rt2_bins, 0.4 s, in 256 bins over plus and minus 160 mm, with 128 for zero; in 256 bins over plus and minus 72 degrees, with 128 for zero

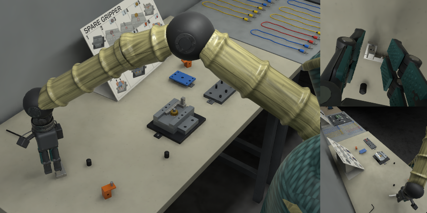R 850 149 71, 0 0 -100, 91 -42 0, 36. Base. Camera -110 747 1164, 51 -59 -63, -75 -66 0

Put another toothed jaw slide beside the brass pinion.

0 128 129 126 128 128 128 174 128 128 128
